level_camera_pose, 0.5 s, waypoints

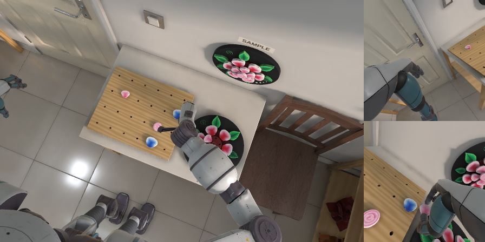R 25 1330 325, 0 100 1, 28 -1 96, 17, tips 25 31 134, 25 83 135, 9 55 80. L -701 1176 370, 0 100 1, -36 1 -93, 119, tips 22 14 152, 30 -130 154, 6 -130 154. Base. Camera 1412, 0 97 23, 100 0 0
R506832331500600501528499596017t500500500i500500500m500500500 L325794342500600501464501407119t500500500i500500500m500500500 B500500500

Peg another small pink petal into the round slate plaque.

R537834314500600501536499593002t500506497i501492497m500501499 L325794343
